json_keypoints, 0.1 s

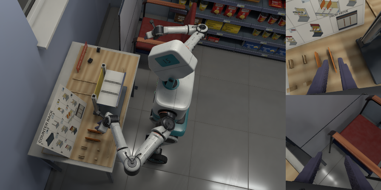R 284 -572 154, 29 -41 -87, -81 -59 0, 60. L 472 259 165, 45 -6 -89, -17 -99 -2, 26. Base. Camera 176 748 1792, 3 -43 -90, -98 -20 7
{"right": {"points": [248.4, -523.5, 257.6, 316.1, -548.7, 153.7, 251.0, -595.8, 153.8]}, "left": {"points": [418.2, 266.4, 271.6, 468.2, 236.9, 164.1, 475.9, 282.0, 165.1]}, "base": [0.0, 0.0, 0.000]}

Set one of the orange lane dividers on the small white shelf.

{"right": {"points": [248.2, -523.7, 257.3, 315.9, -548.9, 153.4, 250.9, -596.0, 153.5]}, "left": {"points": [419.4, 266.2, 231.8, 476.8, 241.0, 127.0, 478.8, 286.8, 127.1]}, "base": [0.1, 0.0, 0.000]}
